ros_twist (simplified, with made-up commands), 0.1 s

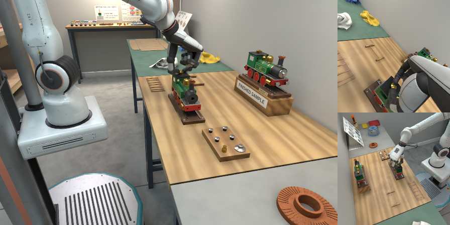R 507 -94 971, -1 1 -100, 99 16 -1, 6, tips 25 47 154, 25 84 156, 9 64 89, -14 60 80, -31 60 73. Base. Camera 89 -829 1260, 39 79 -48, 90 -44 1

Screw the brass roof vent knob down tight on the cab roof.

twist: {linear: {x: -0.009, y: -0.004, z: 0.002}, angular: {x: -0.02, y: 0.06, z: -0.71}}
gripper: {position: 0.000}
thumb: {thumb_x: 0.000, thumb_y: 0.000, thumb_z: 0.000}
index: {index_x: 0.000, index_y: 0.000, index_z: 0.000}
middle: {middle_x: 0.000, middle_y: 0.000, middle_z: 0.000}
ring: {ring_x: 0.000, ring_y: 0.000, ring_z: 0.000}
little: {little_x: 0.000, little_y: 0.000, little_z: 0.000}
cmd_vel: {linear: {x: 0.000, y: 0.000}, angular: {z: 0.00}}
